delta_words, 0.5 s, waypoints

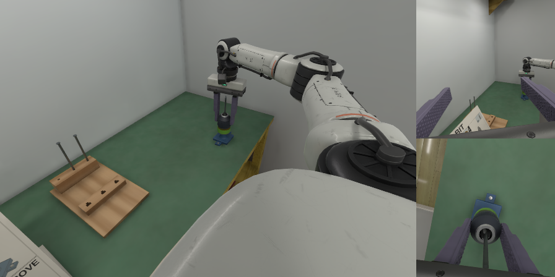R 64 424 659, 0 100 0, -91 0 41, 52. L -358 47 -70, 9 7 99, 99 -11 -8, 128. Base. Head -58 38. Camera 519, 0 62 79, 100 0 0

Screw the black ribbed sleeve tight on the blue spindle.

R left 1 cw 26 close 10 L right 0 tipaway 0 B500500500
